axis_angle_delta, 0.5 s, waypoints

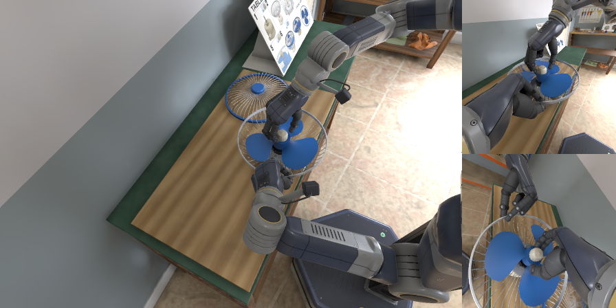R 411 -20 165, -1 -1 -100, 57 82 -1, 40, tips 15 19 124, 24 74 125, 7 74 125, -10 41 64, -21 39 58. L 351 91 148, -27 -54 -80, -76 63 -17, 0, tips 15 -37 124, 17 -51 125, 6 -45 64, -10 -43 57, -22 -41 52. Base. Camera 270 417 757, 34 -44 -83, -87 -48 -10

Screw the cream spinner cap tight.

right position: 0.1 0.0 0.2; rotation: 0.04 -0.01 1.00 25.7; gripper: 4.0; thumb: 0.0 0.0 0.0; index: 0.0 0.0 0.0; middle: 0.0 0.0 0.0; ring: 0.0 0.0 0.3; little: 0.0 0.0 0.1
left position: 0.0 0.0 0.0; rotation: -0.79 -0.42 0.45 0.1; gripper: 0.0; thumb: 0.3 -0.9 -0.3; index: 0.1 0.6 -0.2; middle: 0.0 0.0 0.0; ring: 0.0 0.0 0.0; little: 0.0 0.0 0.0
base: 0.0 0.0 0.0
